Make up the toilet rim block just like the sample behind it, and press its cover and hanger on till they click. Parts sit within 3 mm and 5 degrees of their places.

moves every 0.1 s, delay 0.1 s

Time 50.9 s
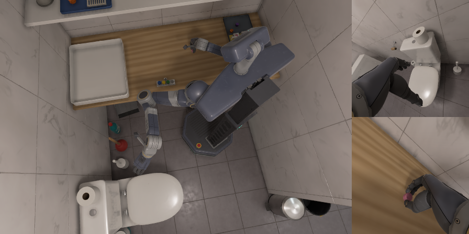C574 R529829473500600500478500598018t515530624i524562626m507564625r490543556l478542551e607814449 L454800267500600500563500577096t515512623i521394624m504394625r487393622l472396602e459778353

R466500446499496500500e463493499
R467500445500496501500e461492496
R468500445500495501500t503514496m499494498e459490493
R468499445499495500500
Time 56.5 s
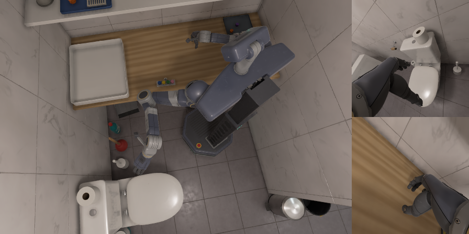C574 R536821486500600500476500597050t515514625i524580626m506580625r490541566l479539560e616796470 L454800267500600500563500577096t515512623i521394624m504394625r487393622l472396602e459777353

R553500535500529500500e521504493
R556499530500530500500e520504491
R559499525501530499500e520504490
R561500520501530499500e520504489
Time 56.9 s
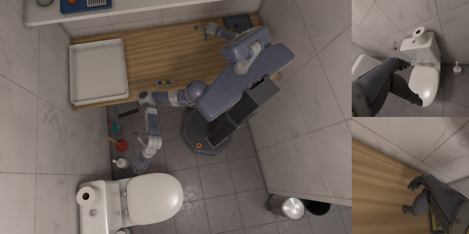C574 R558821502500600500517500598050t515514625i524580626m506580625r490541566l479539560e627798467 L454800267500600500563500577096t515512623i521394624m504394625r487393622l472396602e459778353

R561500516500530500500e519505488
R561499514500530500500e524495493
R562500511500530500500e538472505
R564499510500530499500e545458509
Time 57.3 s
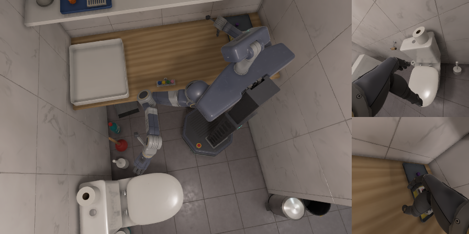C574 R584821510500600500559500581050t515514625i524580626m506580625r490541566l479539560e637798462 L454800267500600500563500577096t515512623i521394624m504394625r487393622l472396602e459778353

R565499508500530499500e540461503
R563499507500529500500e533468497
R562503507500527500500e531470493
R561508508500525500500e528467493
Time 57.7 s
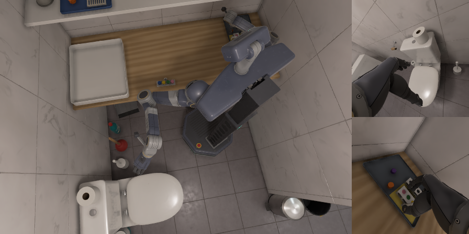C574 R612821514500600500588500547050t515514625i524580626m506580625r490541566l479539560e654783463 L454800267500600500563500577096t515512623i521394624m504394625r487393622l472396602e459778353

R551518509500518500500e521474493
R537528510500509500500e510492493
R522527509
R512520506
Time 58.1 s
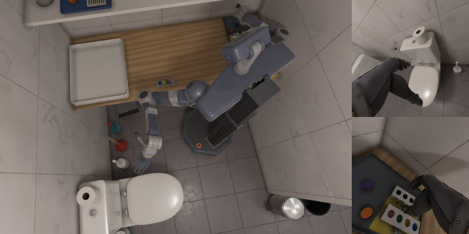C574 R634829519500600500598500522050t515514625i524580626m506580625r490541566l479539560e664773460 L455800267500600500563500577096t515512623i521394624m504394625r487393622l472396602e459778353

R505511502
hold
hold
hold
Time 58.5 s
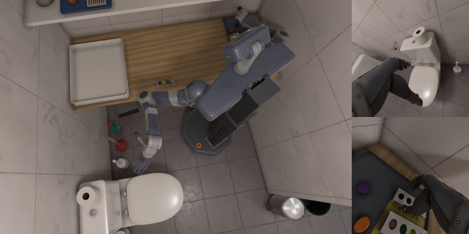C574 R637835520500600500598500522050t515514625i524580626m506580625r490541566l479539560e664775458 L454800267500600500563500577096t515512623i521394624m504394625r487393622l472396602e459778353

hold
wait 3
R500507499
R499515499499501500500
R499517499
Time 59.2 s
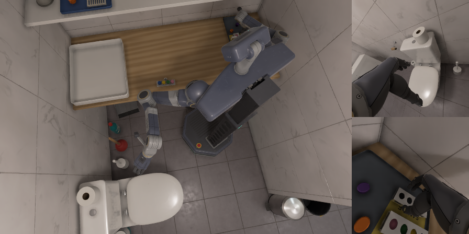C574 R636837520500600500598500522050t515514625i524580626m506580625r490541566l479539560e664776458 L454800267500600500563500577096t515512623i521394624m504394625r487393622l472396602e459778353

R500513499500500500500
R501507499
R501502499
hold
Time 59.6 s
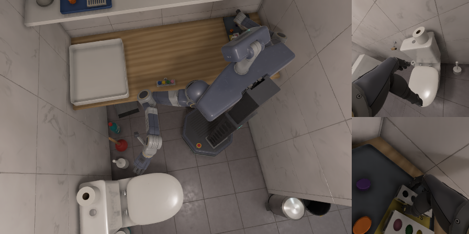C574 R636842520500600499598500521050t515514625i524580626m506580625r490541566l479539560e662779458 L454800267500600500563500577096t515512623i521394624m504394625r487393622l472396602e459778353

hold
Rt500504500i499495500m500496500
Rt500505500m500495500
Rt500505500i500494500m500495500
Rt500505500i500494500m501495500
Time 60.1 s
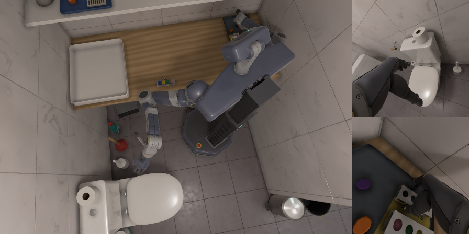C574 R636842520500600499598500521043t515518625i523575626m506576625r490541566l479539560e662779458 L454800267500600500563500577096t515512623i521394624m504394625r487393622l472396602e459778353

Rt500504500i500494500m501495500
Rt500499500i500499500m500495500
Rt501505499i500497499m500498499r500500499
Rt501515497i499493498m500496498r500500497l500500498
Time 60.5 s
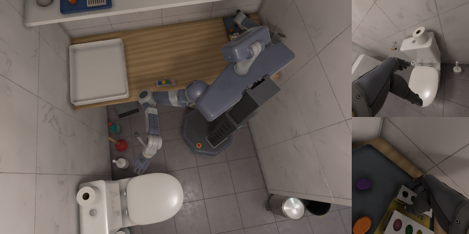C574 R636842520500600500598500521039t515518625i524572626m506571626r490541566l479539560e662779458 L454800267500600500563500577096t515512623i521394624m504394625r487393622l472396602e459778353

Rt502521495i499491498m500494497
Ri499491498m500493498r500500497l501500497
Rt502520496i499490498m500491498r500500497
Ri498489498r500500497l501501497
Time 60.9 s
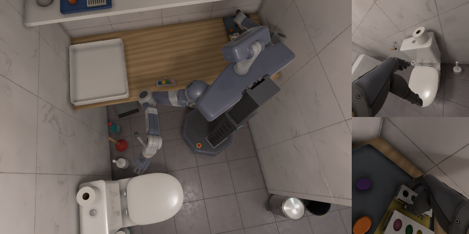C574 R636842520500600500598500521035t515521624i524571625m506572625r490541563l479539557e662779458 L454800267500600500563500577096t515512623i521394624m504394625r487393622l472396602e459778353

Rt502520495r500500497
Rr500500497l500500498
Rt502521495m499490497l500500498
R500499500i499488497r500501497l500500498
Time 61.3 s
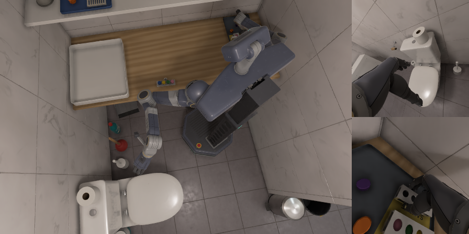C574 R636842520500600499598500521035t515521624i524571626m506572625r490540560l479540554e662779458 L454800267500600500563500577096t515512623i521394624m504394625r487393622l472396602e459778353

R500495503l500501498e500493505
R499490508e498492508
R498488515t502522495r499501499l500501499e493494511
R495488521e488492516
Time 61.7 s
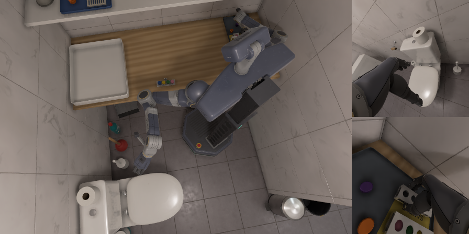C574 R636839523500600500598500521035t515521624i524570625m506571625r491541557l479540552e662777460 L454800267500600500563500577096t515512623i521394624m504394625r487393622l472396602e459778353

R486484528e481489523
R477480530500497500500r500501499l500501499e476488526
R466483519500488500500e481490519
R459490506500479500500e489494510
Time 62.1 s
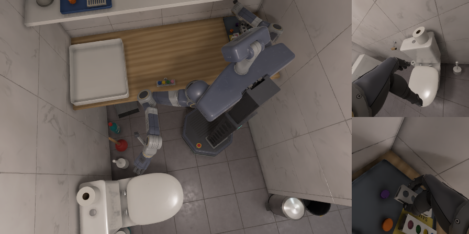C574 R628832535500600499597500525035t515521624i524570625m506571625r490542556l478542551e654773469 L454800267500600500563500577096t515512623i521394624m504394625r487393622l472396602e459778353

R460496497500473500500e497497503
R463498493500471501500e502497500
R465499491500470501500e504498498
R465500490500470501500e504497498
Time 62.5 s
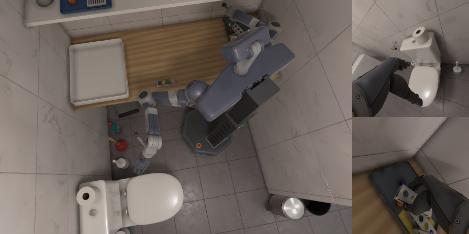C574 R610830533500600499579501561035t515521624i524570625m506571625r490543556l478542551e652770471 L454800267500600500563500577096t515512623i521394624m504394625r487393622l472396602e459778353

R465500489500470501500e503496499
R466500487500470500500e504496499
R466499485500470500500e504496499
R467499485500470501500e503496499
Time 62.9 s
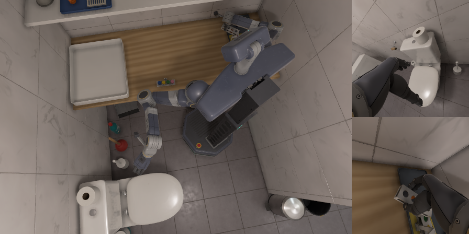C574 R595831528501600499544501590035t515521624i524570625m506571625r490543556l478542551e653769470 L454800267500600500563500577096t515512623i521394624m504394625r487393622l472396602e459778353

R468499485499470501500e503496499
R467500484499470501500e502495500
R467500482500470500500e501495501
R465499480500471500500e496496504
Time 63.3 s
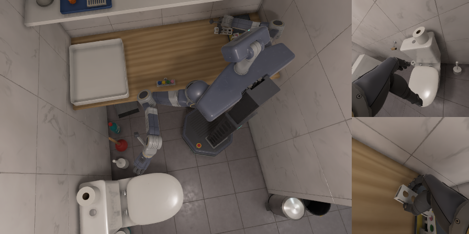C574 R580831521501600498500502600035t515521624i524570625m506571625r490543556l478542551e654767470 L454800267500600500563500577096t515512623i521394624m504394625r487393622l472396602e459778353

R459499475499479501500e486499510
R453500470499488501500e474504516
R449500464500494501500e463508519
R447499461e454512519
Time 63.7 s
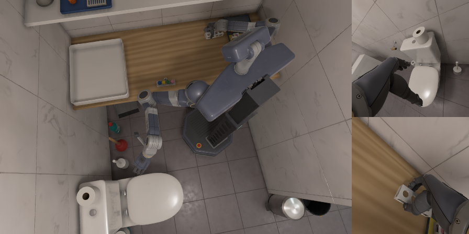C574 R562831510501600498472502596035t515521624i524570625m506571625r490543556l478542551e648766474 L455800267500600500563500577096t515512623i521394624m504394625r487393622l472396602e459778353

R448499459e448513517
R450500458e444513513
R454499454e443511509
R459500450e443510504
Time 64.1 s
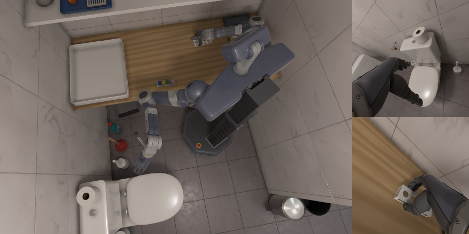C574 R539830491501600498472502596035t515521624i524570625m506571625r490543556l478542551e627772481 L454800267500600500563500577096t515512623i521394624m504394625r487393622l472396602e459778353

R464499446e444510499
R468499442e444511493
R471500441e444511488
R472501441e444510483
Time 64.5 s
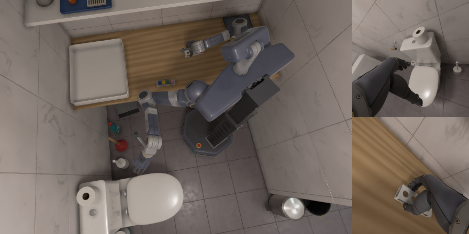C574 R523830467501600499472502596035t515521624i524570625m506571625r490543556l478542551e602776481 L454800267500600500563500577096t515512623i521394624m504394625r487393622l472396602e459778353

R474502440e444510477
R477503439e448510473
R482504444e455509471
R488505451e464508473
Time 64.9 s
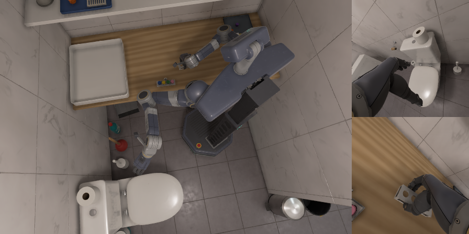C574 R512832441501600499472502596035t515521624i524570625m506571625r490543556l478542551e579781471 L454800267500600500563500577096t515512623i521394624m504394625r487393622l472396602e459778353

R493504465e476506479
R496503478e486503487
R499502490
hold
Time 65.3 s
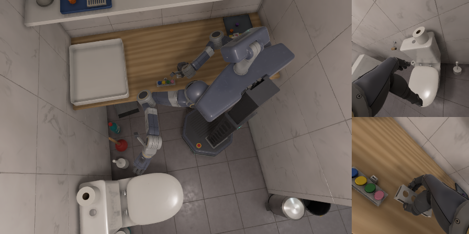C574 R509833427501600499472502596035t515521624i524570625m506571625r490543556l478542551e567783462 L454800267500600500563500577096t515512623i521394624m504394625r487393622l472396602e459778353

hold
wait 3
R502499500
hold
hold
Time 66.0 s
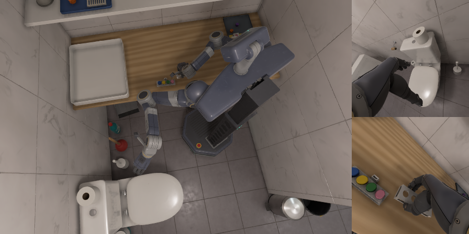C574 R509833427501600498472502596035t515521624i524570625m506571625r490543556l478542551e567783462 L454800267500600500563500577096t515512623i521394624m504394625r487393622l472396602e459778353

hold
B500503499
B501511495
B502522490
B504533486
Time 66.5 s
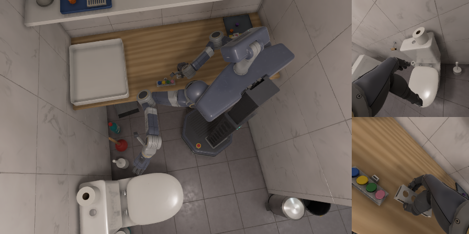C574 R509833427501600498472502596035t515521624i524570625m506571625r490543556l478542551e566783461 L453799267500600500564500577096t515512623i521394624m504394625r487393622l472396602e458778353

R498500498500500499500 B505542482
B505549479
B506554477
B506555477
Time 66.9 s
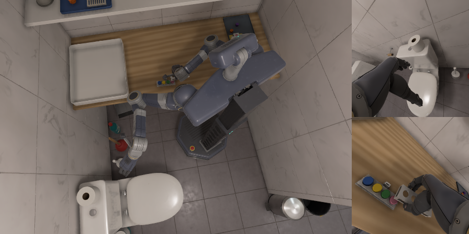C574 R497834422501600498477502597035t515521624i524570625m506571625r490543556l478542551e556783452 L432800265500600500568500574096t515512623i521394624m504394625r487393622l472396602e442778351

R501499500 B506553477
B506549478
B505543481
B504535485
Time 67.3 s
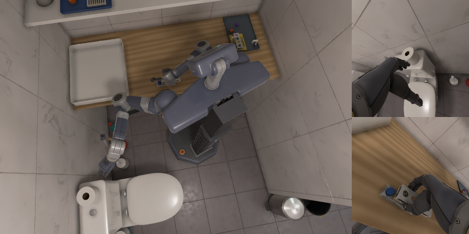C574 R481833415501600498484502599035t515521624i524570625m506571625r490543556l478542551e542783442 L405800263501600500573500569096t515512623i521394624m504394625r487393622l472396602e422778349

B502524490
B501513494
hold
Rt503522494i497488497m501490496
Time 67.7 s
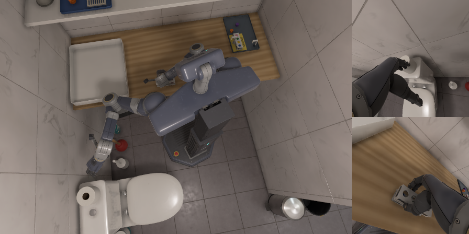C574 R472834413501600498487502599035t515521624i524570625m506571625r490543556l478542551e536783438 L392800263501600500575499566096t515512623i521394624m504394625r487393622l472396602e411778348

hold
hold
hold
hold
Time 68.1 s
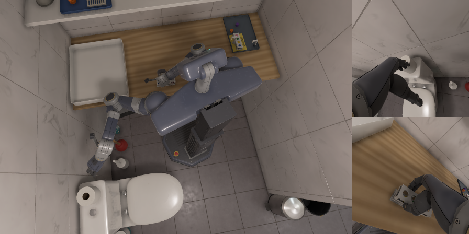C574 R474833413501600498488502599035t515521624i523570625m506571625r490543556l478542551e536783438 L393800264500600500575500566096t515512623i521394624m504394625r487393622l472396602e412778348

hold
hold
R503505501
R503511501500499499500
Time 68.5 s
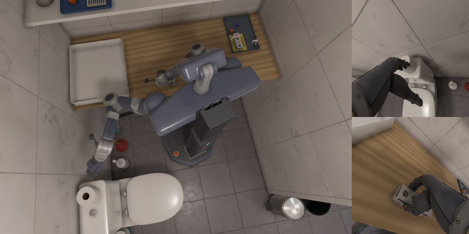C574 R473833413501600498487502599035t515521624i523570625m506571625r490543556l478542551e535783438 L393800263500600500575500566096t515512623i521394624m504394625r487393622l472396602e411778348

R502514501
R501513500
R501511500
R502509500
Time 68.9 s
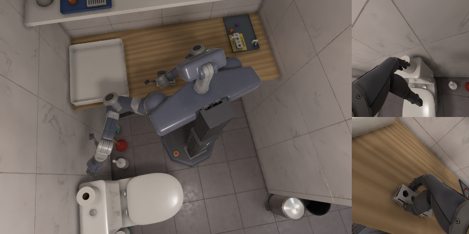C574 R473839414502600498487502599035t515521624i523570625m506571625r490543556l478542551e537785437 L393800263500600500575500566096t515512623i521394624m504394625r487393622l472396602e411778348

R502505500
R501501499
hold
hold
Rt502517496i499492498m500492497
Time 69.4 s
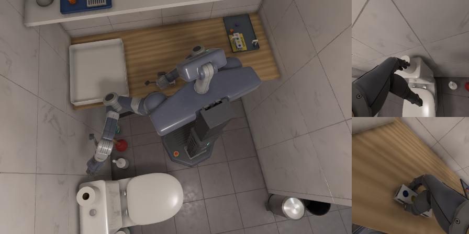C574 R473841414502600498487502599035t515521624i523570625m506571625r490543556l478542551e537787436 L393800263500600500575500566096t515512623i521394624m504394625r487393622l472396602e411778348

Rt500506499i500497499m500497499
Rt500499500i500501500m500501500
Rt500498500i500502500m500502500
Rt500497500i499503500m500504500
Rt500496500i499504500m500504500
Rt500495500i500507500m500507500r500500503l500498504
